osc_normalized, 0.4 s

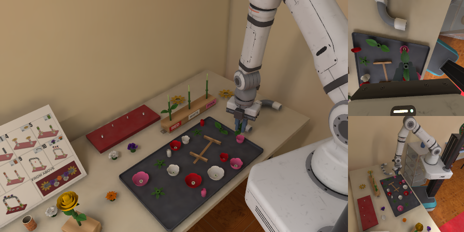R 460 16 827, 1 0 -100, -82 -58 -1, 13. Base. Camera -202 500 1553, 73 -24 -63, -36 -93 -6

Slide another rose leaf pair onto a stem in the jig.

[0.501, 0.165, 0.264, -0.003, 0.001, -0.147, 0.80, 0.000, 0.000, 0.000]
